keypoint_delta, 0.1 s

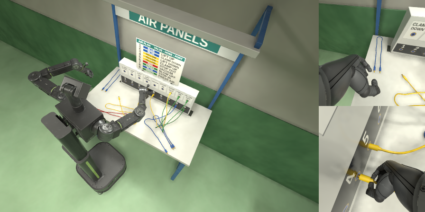R -19 1348 1104, -34 58 74, 59 74 -31, 0, tips 14 30 89, 16 45 90, 5 37 58, -8 34 52, -17 33 47. L -484 1156 1104, 54 78 -31, 9 -42 -90, 13, tips 14 -21 90, 14 -57 91, 5 -37 62, -8 -33 55, -18 -32 50. Base. Camera 2212, 8 81 58, 99 -10 0

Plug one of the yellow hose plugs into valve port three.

R504497506500499501500499501t503517490i503485490m500500498r500500498l500500498 L500500500500502503500498495t500500500i500499500m499500500r500500500l500500500 B500500500
